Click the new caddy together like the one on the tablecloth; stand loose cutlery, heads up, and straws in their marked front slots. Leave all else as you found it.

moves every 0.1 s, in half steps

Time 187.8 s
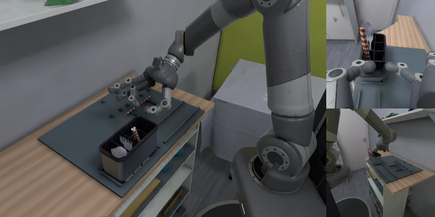C537 R483626417449560438419491559022t500476658i530616664m500521661r470614666e562528392

R471504585545508475500i500505495r500510492
R472514583543506476500i500508493r500506495
R475530583539504478500i500505496
R478542583537504481500i500503497r500504497
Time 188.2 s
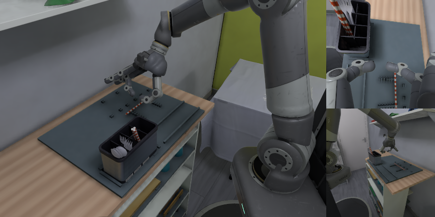C537 R478630437460584463420488559023t500476658i530621661m500522661r470623659e559528392

R480554580535504480500i500504496r500502498
R481560576535506480500
R482562574534504481500
R484562570534504481500r500502498
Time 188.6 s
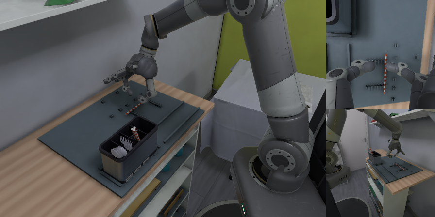C537 R474642455473595486420485558023t500476658i530624657m500522661r470623659e548533395

R485564558533504483500
R488564539530502483500
R494550523522502487500
R496532507515502492500
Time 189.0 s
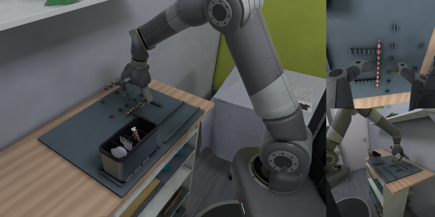C537 R471655465484599506419484557023t500476658i530625657m500522661r470623659e538538395

R500516500
hold
hold
hold
